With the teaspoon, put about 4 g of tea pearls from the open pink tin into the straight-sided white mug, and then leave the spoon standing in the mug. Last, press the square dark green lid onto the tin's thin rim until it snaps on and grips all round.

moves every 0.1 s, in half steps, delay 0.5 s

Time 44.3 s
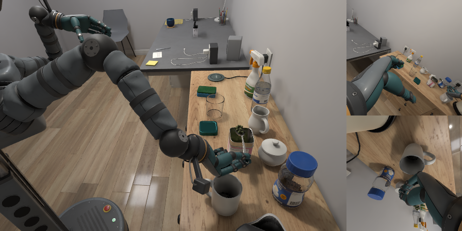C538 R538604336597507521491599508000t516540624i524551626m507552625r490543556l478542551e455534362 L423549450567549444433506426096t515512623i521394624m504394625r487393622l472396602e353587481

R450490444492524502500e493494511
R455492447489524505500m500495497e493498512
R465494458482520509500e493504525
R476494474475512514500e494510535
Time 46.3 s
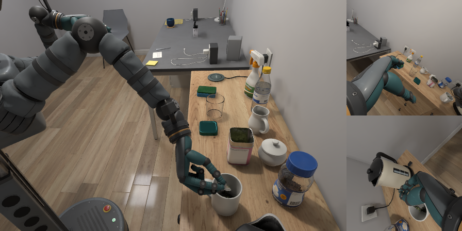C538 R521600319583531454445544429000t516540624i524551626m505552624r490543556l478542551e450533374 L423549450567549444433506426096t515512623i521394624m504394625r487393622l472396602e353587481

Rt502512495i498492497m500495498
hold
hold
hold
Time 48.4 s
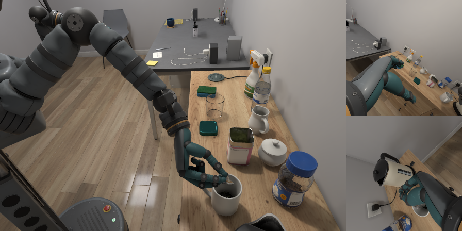C538 R521592318590529466456562435000t516540623i524550626m506552625r490543556l478542551e443521371 L423549450567549444433507426096t515512623i521394624m504394625r487393622l472396602e353587482

R559500566500456500500
R547500555500466500500
R532500537500478500500
R520500525500484500500
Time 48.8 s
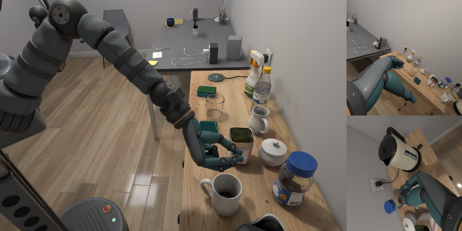C538 R536588333596528504483568429000t516539623i524550626m506552625r490543556l478542551e443520368 L424549450567549444433506426096t515512623i521394624m504394625r487393622l472396602e353587481

R514500521500486500500
R514500521501488498500e511514501
R514502521502488499500e511516509
R514504521500486500500e512518507
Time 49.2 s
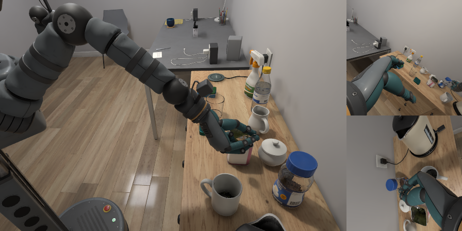C538 R545589344593529524498568427000t516539623i524550626m506552625r490543556l478542551e447521361 L423549450567549444433506426096t515512623i521394624m504394625r487393622l472396602e353587482

R513516523499486498500t501512496e516524506
R511534522498486499500
R505548515493490498500
R496554507484496496500
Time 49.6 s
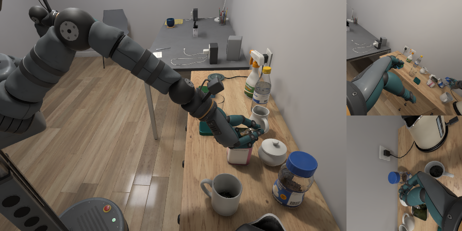C538 R549589349590528533505569427000t516539623i524550626m506552625r490543556l478542551e449523360 L423549450567549444433506426096t515512623i521394624m504394625r487393622l472396602e353587481

R488540516468500491500
R485522527456500486500e470612638
R485512536458498485500e461610609
R487512533463500488500
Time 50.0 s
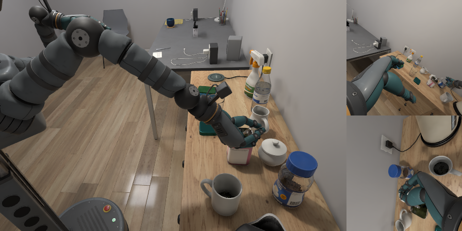C538 R552596354587528541513567426000t515539624i524550626m506552625r490543556l478542551e452530364 L423549450567549444433506426096t515512623i521394624m504394625r487393622l472396602e353587482

R488518524474502491500
R491524519486500494500
R493526512502500499500
R494524508520500505500
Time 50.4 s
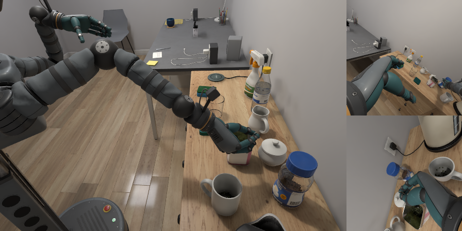C538 R550603359589531534518542411000t515539624i524550626m506552625r490543556l478542551e447552390 L423549450567549444433506426096t515512623i521394624m504394625r487393622l472396602e353587482

R495516504530500510500
R496510499533500511500
R501502489534500511500
R504500478535500513500
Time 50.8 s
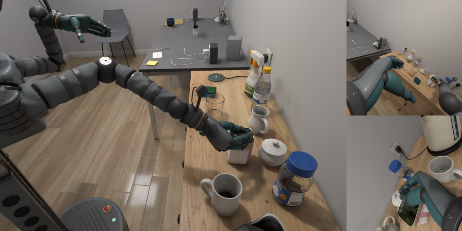C538 R549609364590531530519534408000t515539624i524550626m506552625r490543556l478542551e443563397 L423549450567549444433506426096t515512623i521394624m504394625r487393622l472396602e353587482

R504496472535500513500e535444429
R504496472534500511500e529456429
R505496474532500509500e527468429
R503498476532500509500e523478435
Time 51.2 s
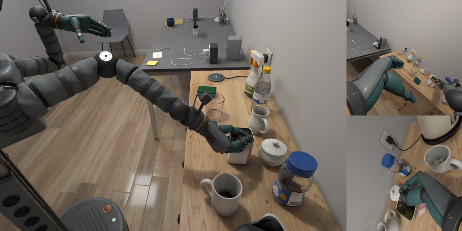C538 R548611364588530537516554417000t515539624i524550626m506552625r490543556l478542551e448553390 L423549450567549444433506426096t515512623i521394624m504394625r487393622l472396602e353587482

R502502479534500511500e519492444
R502506479534500511500e518506455
R500508479533500513500e517518466
R499510482532502516500e517524472
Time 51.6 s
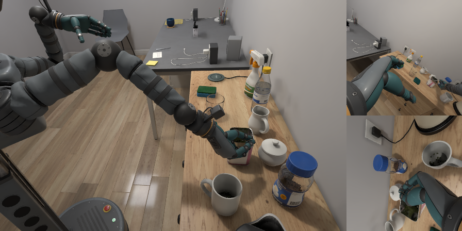C538 R551610358586526545510577437000t515539624i524550626m506552625r490543556l478542551e454543375 L423549450567549444433506426096t515512623i521394624m504394625r487393622l472396602e353587482

R500512485530504518500e514530477
R499510490528504519500e517534478
R497508490528502517500e511532480
R495502491529504512500e511528480
